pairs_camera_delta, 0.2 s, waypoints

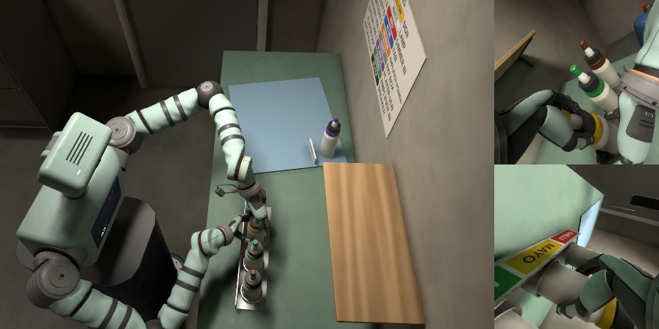R 26 220 1308, 84 35 41, 7 -83 55, 50, tips 13 7 105, 18 70 105, 3 70 105. L 30 178 1240, -1 55 83, -64 -64 42, 36, tips 13 -14 104, 20 -63 105, 5 -64 105. Base. Camera 1306, 0 -55 -83

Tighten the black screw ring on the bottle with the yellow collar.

R: position x=+0 y=+0 z=+0 rotation rx=+0.1 ry=+0.0 rz=+0.0 grip=-14 thumb thumb_x=+3 thumb_y=+36 thumb_z=-9 index index_x=-1 index_y=-23 index_z=-4 middle middle_x=+0 middle_y=-14 middle_z=-3 | L: position x=-1 y=+1 z=+0 rotation rx=-0.6 ry=+5.4 rz=+7.2 grip=-16 thumb thumb_x=+1 thumb_y=-32 thumb_z=-11 index index_x=-2 index_y=+16 index_z=-4 middle middle_x=-1 middle_y=+16 middle_z=-6
